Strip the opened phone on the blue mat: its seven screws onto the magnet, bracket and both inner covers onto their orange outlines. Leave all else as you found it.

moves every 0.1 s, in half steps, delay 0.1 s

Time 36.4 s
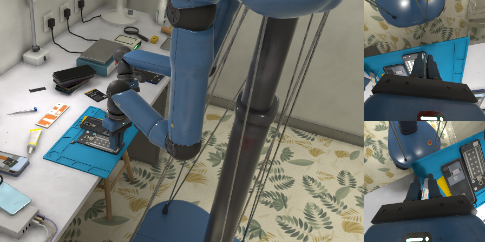C536 R483736581522588458448474419022e545672581 L475734528500600501422500437013e527671467

L500502500498612500500
L500502500500612500500
L500502498500612500500
L502502498500612500500
L502502500500612500500
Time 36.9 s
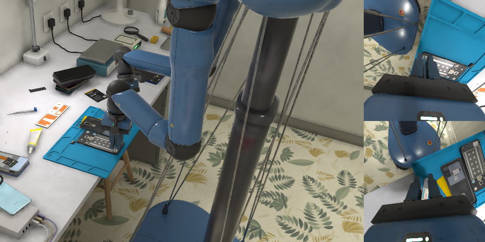C536 R483736581522588458448474419022e545672581 L475734528500600500403500525013e527671467

L500502500500612500500
L500502500500612500500
L500502500500612500500
L500502500500612500500
L500502500500612500500
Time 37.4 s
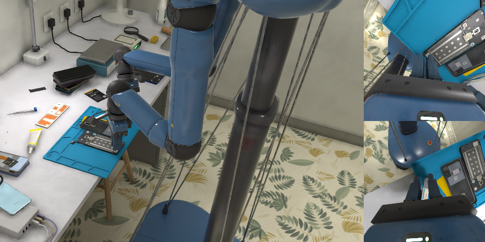C536 R483736581522588458448474419022e545672581 L475734528500600500473500596013e527671467

L500502500500612500500
L500502500500604500500
L500502498500566500500
L500502498500524500500
hold
